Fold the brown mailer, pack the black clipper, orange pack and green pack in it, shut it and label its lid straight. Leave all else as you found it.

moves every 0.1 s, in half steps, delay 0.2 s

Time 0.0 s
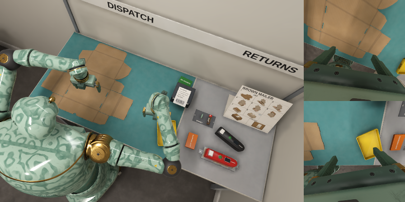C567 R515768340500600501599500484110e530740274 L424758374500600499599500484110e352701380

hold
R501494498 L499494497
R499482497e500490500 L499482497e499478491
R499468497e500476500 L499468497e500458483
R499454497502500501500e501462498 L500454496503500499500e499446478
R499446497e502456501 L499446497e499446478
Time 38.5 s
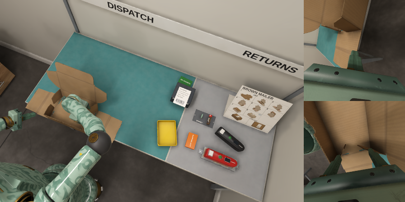C567 R417786346502600506537493593083e457701292 L339802350557560555479576438000e251726332

L524536526513500488500
L528504529
L523474524
L519454511
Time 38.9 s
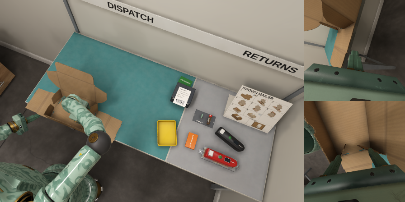C567 R417786346502600506537493593083e457701292 L341812354565542564491587452000e256738329

L519446501
L527444497e500478513
L536448494500500500510
L546454491501500498506
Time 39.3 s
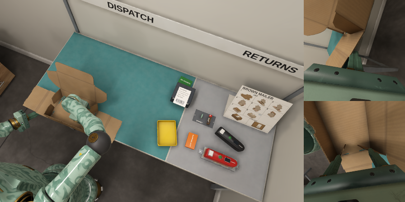C567 R417786346502600506537493593083e457701292 L344804356564542564491587452000e255734330

L550460491501500498526
L551462493500500500500
L544462503499500502540
L527466512497500503540
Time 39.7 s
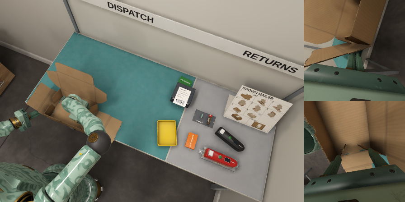C567 R417786346502600506537494593083e457701292 L352795354565542564491587452001e258733333

R504524495 L515468516496500505540e508474518
L510472519494500504540
L512478515497506509540
L516486508504514518540
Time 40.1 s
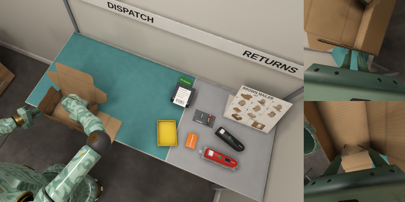C567 R417786346502600506537494593083e457701292 L358787356563544563489586450034e261730337

L521492501507520526525
L523496500507524528500
L524498498507524528504
L524498498507524526500
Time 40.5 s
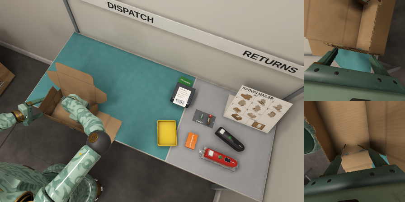C567 R417786346502600506537494593083e457701292 L360784358562551559475585453097e264724340

R504524495496502500494 L522500499505526527500e537452527
R503524492495502502500 L522506499500526528500
R504526489492500504487 L521510501496524528494
R505526487490500503500 L518512503493524530500
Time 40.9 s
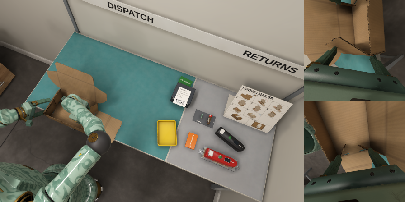C567 R417786346502600506538494592083e457702292 L364783357561561551451579464101e270716346

R505526487490500503480 L518512503493524530495e543456516
R507526488491500501500 L516514502495524530500e541470511
R505522491493500502500 L515514499498526527493e537476509
R504520495496500500500 L511516498501528526500e538480508
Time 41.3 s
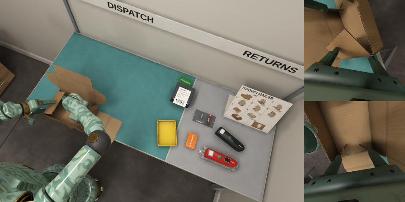C567 R416787345500600502538498593069e457702292 L367785358554575539430565472091e279705350

L511516498502528524493e534486506
L510516497504528525500e530490505
L509514499505530521494e526494503
L507516498506530519500e523500502
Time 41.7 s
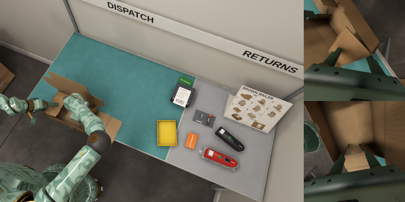C567 R417787344499600500538501592062e457703292 L368787357544585529414549487078e286700352

L506516500508532518494e516508502
L504516500511534517500e515514501
L506516500511534517494e510518502
L504516500509532516500e508520501
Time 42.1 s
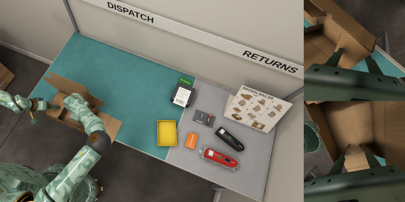C567 R417787344499600500538501592062e457703292 L369789357537590524407536509069e291699352

L505518504510532514493e513516500
L504520508512532515500e519506501
L507522511513532516489e525506501
L505524517513532518500e519516501
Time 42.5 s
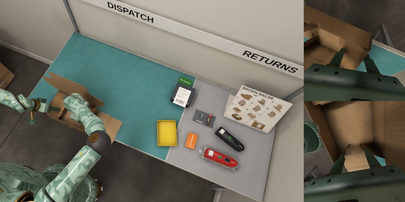C567 R417787344499600499538501592062e457703292 L369792357531592522408523533058e293701352

L505528521511520517495e522526499
L503534527510498514500
L501536526507478511500
L497532525506468507500
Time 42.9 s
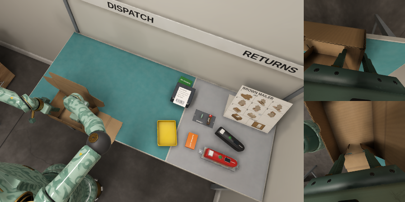C567 R417787344499600499538501592062e457703292 L369795359524594525415508552045e298703352

L493522519505472504481
L491512512501486503500
L492504505500496500490
L489500507500500500483
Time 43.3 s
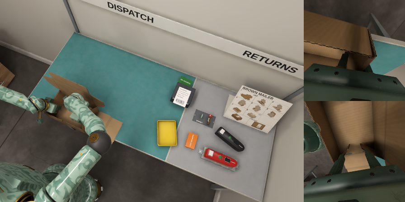C567 R417787344498600499538502592062e457703292 L368801364513594532407501536026e304707352

L492500505499500502491
L497498503501498503495
L497498503501498503495
L497498503500498500495
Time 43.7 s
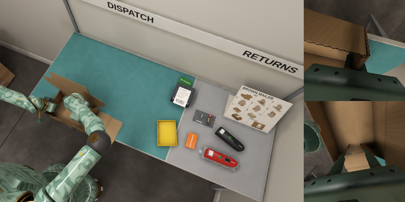C567 R417787344499600499538501592062e457703292 L367802365513594532406501535010e303707352

hold
hold
L498504506500498500506
L498510506
L498518506
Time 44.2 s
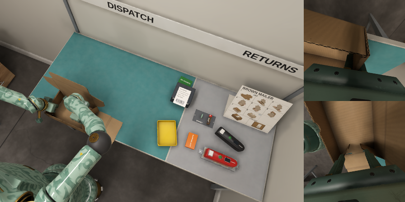C567 R417787344498600499538502592062e457703292 L367802365513594532407501535009e302707352

L498524506
L497528503499498502506
L496530505e499530497
L498528506
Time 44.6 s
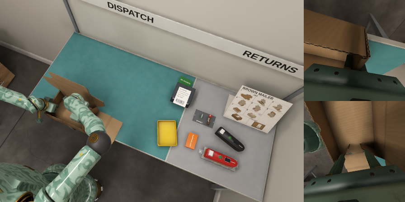C567 R417787344499600499538501592062e457703292 L367802365513594531406501535010e303708352

L498524506
L497516508
R503514497 L497508508e490518498
R508488495
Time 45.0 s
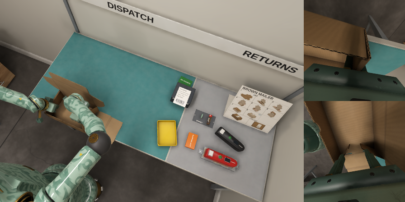C567 R417787344499600499538501592061e457703292 L367803364512595529406501535010e302709352

R517462489503500497496 L498506506
R529466468515500499496
R537488446528498500496
R542506432534498500496
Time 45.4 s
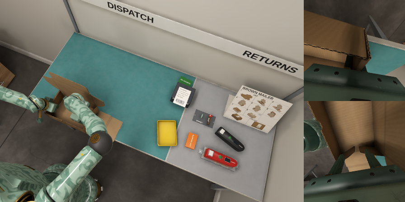C567 R418784343499600500538501592057e459700290 L367803364512595530406501535010e301711352

R540508434536498501500
R530514441536496501496
R524520451534494500500
R518526462534494500496
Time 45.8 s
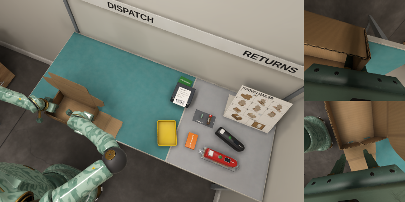C567 R427783330499597523537479590054e475699273 L366803364512595530406501535010e301711352

R516530470535494498500
R512532473535494498496
R512532474535494498500
R510532474537494497496
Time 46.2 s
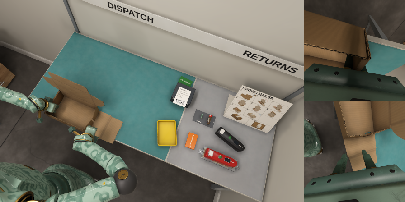C567 R431788321498589546534457584046e484708256 L366803364512595530406501535010e301711352

R509530476535494498500
R506518485522496498496
hold
R499500502503500499496
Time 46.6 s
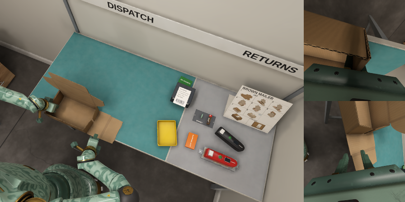C567 R433795315497574567530437571038e486719241 L366803364512595530406501535010e301711352

R499500502500500500500
R500500500500500500496
hold
R499500502500500500496
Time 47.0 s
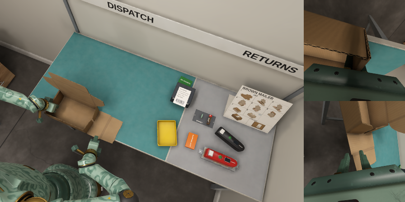C567 R434796314497571570529434569030e486720239 L366803364512595530406501535010e301711352

hold
R500500500500500500496
hold
R500500500500500500496
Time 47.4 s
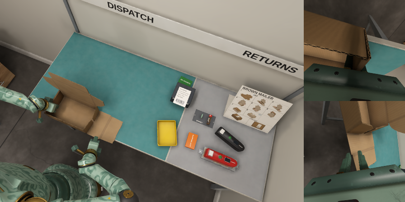C567 R434796314497571570529434569022e486720239 L366803364512595530406501535010e301711352

hold
R499500502498500499496
hold
R499500502500500500497
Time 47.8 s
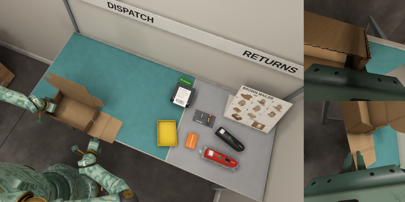C567 R434796314497571570529434569014e486720239 L366803364512595530406501535010e301711352

hold
R500500500500500500497
R503514499509500499500e500508496 L497506501504498500490
R507536494524500498500 L493504491
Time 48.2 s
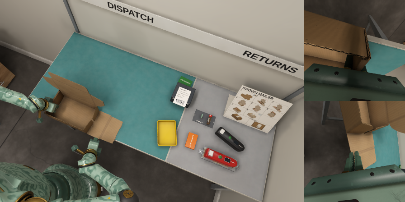C567 R434796315497572570529434569005e486720239 L366803364512595530406501535010e301711352

R506554489535500498500 L492502486504500500500
R506558485539500498500
R504554495537500497500
R500552517530500498500 L499504497
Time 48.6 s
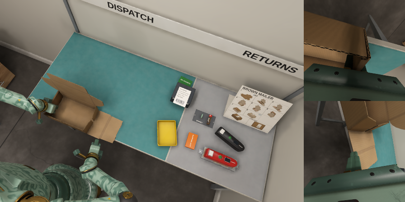C567 R435802314498561579528424559000e484727236 L366803363512594532406501534009e300711352

R498534533520500499500
R499504536e492510527
R498472529
R496452518
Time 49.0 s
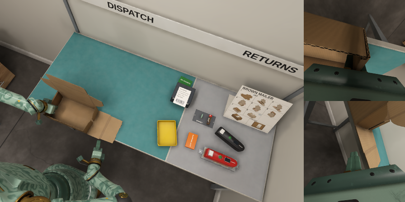C567 R435812316498542591527413541000e478739236 L365803363512594532406500534009e300711352

R488446510
R480444514
R468448518500498500506
R459454523
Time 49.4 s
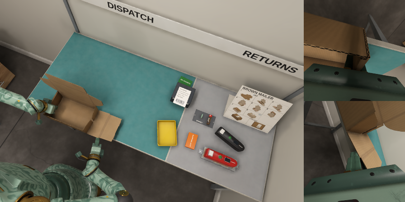C567 R434804321498542591527413541000e480735238 L365803363512594532406501534009e300711352

R454460526500500500530e494502534
R458460532502500501500
R472460530500500500530
R489464524496500500500
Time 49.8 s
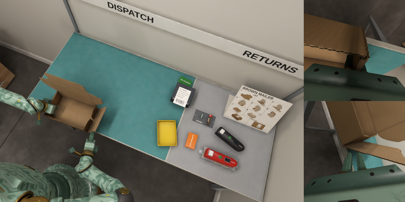C567 R427795325498543590527413541029e480734241 L365803363513594531406502533009e300711352

R499470519493498502530
R502470518493498502500
R497476518493494495505
R490486515490486486500
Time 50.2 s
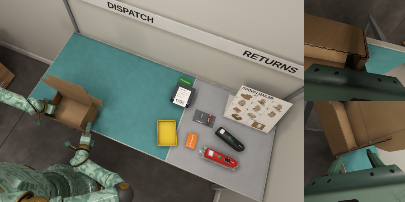C567 R424788330498545589526414544087e480732246 L365803363512594532406500535009e300711352

R484492513489478479505
R482494513488476476500
R482496513488476476504e500462540
R482498513485476477500
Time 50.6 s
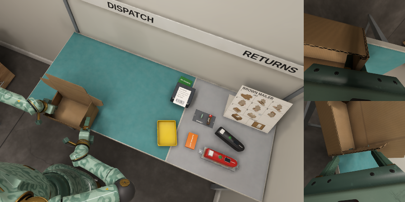C567 R423784333496551586514415551097e481726250 L365803363512594532406500535009e300711352

R482500513482476479500
R482504513480474480500
R485510512477474483494
R486512510476476485500
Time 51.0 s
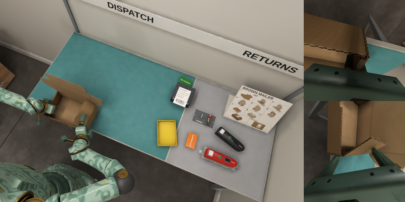C567 R421783335492561579489421560102e481718259 L365803363512594532406500534009e300711352

R486512510476476485493
R488512508478474483500
R488512508481474482493e476464542
R490512505484472481500e480480531
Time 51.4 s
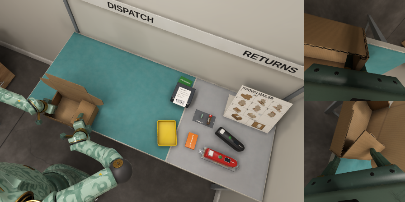C567 R419785337489575565468435569091e478708268 L365803363511594532406500533009e300711352

R490514505485472482492e481488527
R492514504485472482500e482490525
R492512505487470482494e483496522
R493514502492468482500e487500517
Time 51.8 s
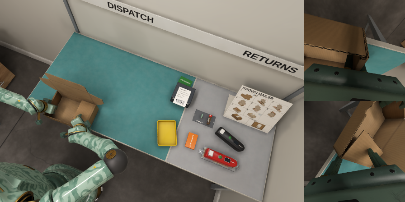C567 R417788338489585552446451569079e473701276 L365803363511594532405500532009e300711352

R493514502495468483494e489508513
R496516500495468483500e493518508
R495516502497466484495e493514508
R496516500497466484500e489504513
